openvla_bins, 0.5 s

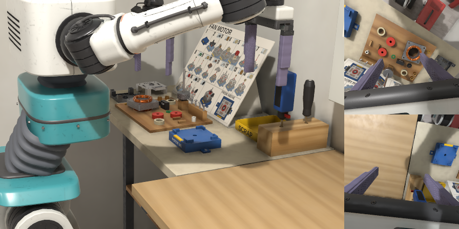R 223 -99 1326, -2 95 31, -42 -30 86, 128. L -61 -146 1769, -2 95 31, -89 -16 43, 102. Base. Camera 575, 2 -95 -31

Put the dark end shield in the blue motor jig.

128 128 128 128 128 128 255 97 138 188 130 63 107 203 128 128 128
